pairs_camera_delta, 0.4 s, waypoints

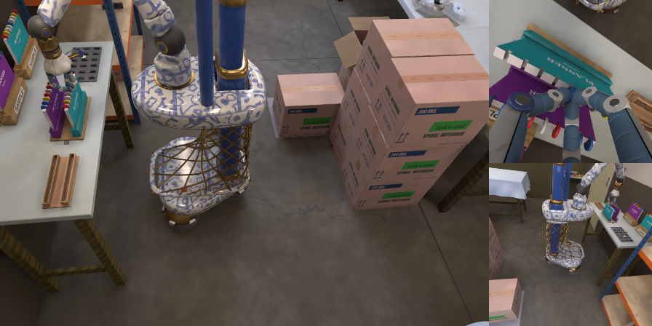R -649 -278 1383, -5 58 81, 14 81 -57, 0, tips 0 -9 144, 5 5 144, -5 5 144. Base. Camera 1915, 6 -59 -80

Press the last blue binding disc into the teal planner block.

position x=-1 y=+10 z=+14 rotation rx=+0.0 ry=+0.0 rz=-0.1 grip=+36 thumb thumb_x=+0 thumb_y=+28 thumb_z=-20 index index_x=-32 index_y=-20 index_z=-33 middle middle_x=+31 middle_y=-20 middle_z=-31 | base forward=+0 left=+0 turn_left=+0.0
